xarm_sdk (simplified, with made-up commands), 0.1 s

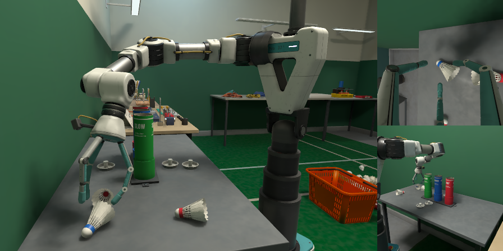R 718 -73 82, 35 26 -90, -73 -53 -43, 77, tips 0 -45 200, 39 23 199, -39 22 199. Base. Camera 876 490 374, -61 -77 -20, -79 62 2
arm.set_servo_cartesian([717.8, -72.5, 82.0, -154.3, 0.1, -54.1])
arm.set_gripper_position(374)
arm.move_thumb(0.0, -45.0, 199.6)
arm.move_index(39.0, 22.8, 199.1)
arm.move_middle(-38.7, 22.1, 199.4)
base.move(0.0, 0.0, 0.0)

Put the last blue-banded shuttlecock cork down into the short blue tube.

arm.set_servo_cartesian([719.1, -71.3, 79.2, -153.8, 0.2, -54.3])
arm.set_gripper_position(377)
arm.move_thumb(0.0, -45.2, 199.6)
arm.move_index(39.4, 22.7, 199.1)
arm.move_middle(-38.9, 22.4, 199.4)
base.move(0.0, -0.2, 0.0)
